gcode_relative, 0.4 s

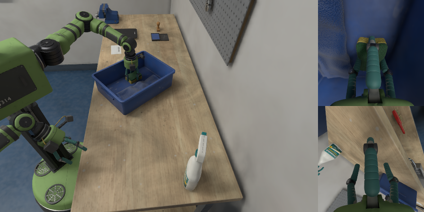R 433 26 976, 47 34 -81, -65 -48 -58, 80. L 200 576 906, -1 0 -100, -92 -39 1, 57. Camera 919 -80 1690, -41 54 -74, 78 63 3

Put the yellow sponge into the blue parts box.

T2 G91 G1 X0.0 Y0.0 Z0.0 A0.0 B-0.3 C0.3 S55.1
